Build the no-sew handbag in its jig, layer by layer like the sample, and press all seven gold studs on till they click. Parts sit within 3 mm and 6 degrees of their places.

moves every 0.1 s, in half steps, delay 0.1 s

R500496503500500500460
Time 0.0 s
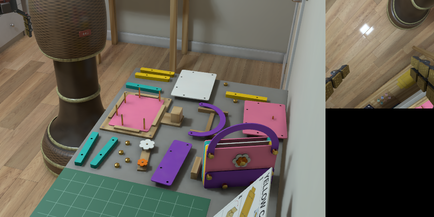C534 R350679631500600499585501553132e369531698

R521500496500502500460
R552508484500506500460
R583516473500512500500
R605522464500516500500
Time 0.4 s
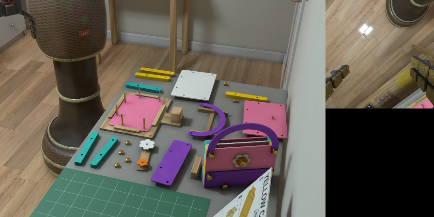C534 R357681628499600500586501550132e371532696

R615526461500518500500
R617524461498520499460
R616524462498522499460
R616524462498522499460
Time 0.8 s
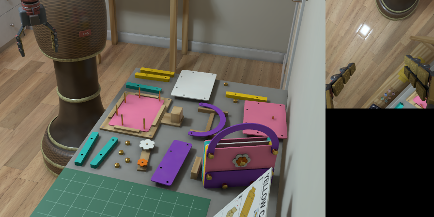C534 R382687619498600500593501537106e382537688

R616524462497524498460
R617524461498526496460
R617524461500526497460
R616524459498524499468
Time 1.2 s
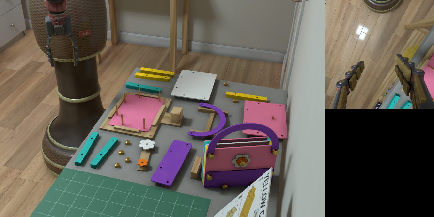C534 R407693610499600500598501519069e395544680

R616524460498524499500
R617524461498526499500
R617524461498526499500
R617524461500524497500
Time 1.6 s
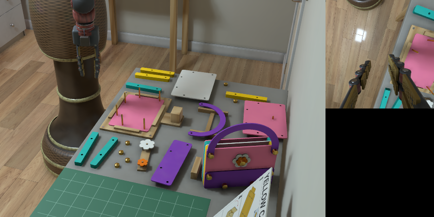C534 R433699601498600501600502500042e409554673

R617524458498522496500
R616526460497520498500
R610524460498518499500
R602520464498516499500
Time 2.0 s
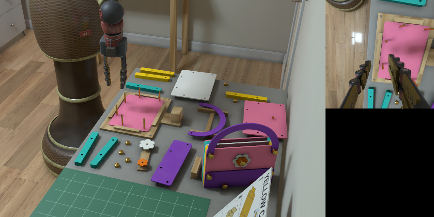C534 R459705592499600501599501484042e423568667

R582516471500512497500
R554510481498508496500
R526502489
R506496495498502499500
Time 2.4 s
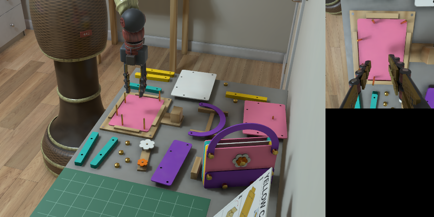C534 R475709586499600501597501476042e433580664

R498496499
hold
hold
hold
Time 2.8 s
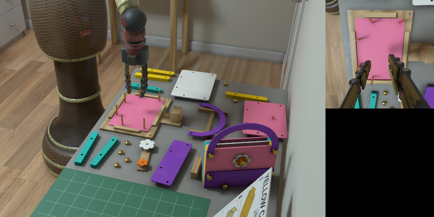C534 R475709586500600500597501476042e434582664

R498496503
R495492504
hold
hold
hold
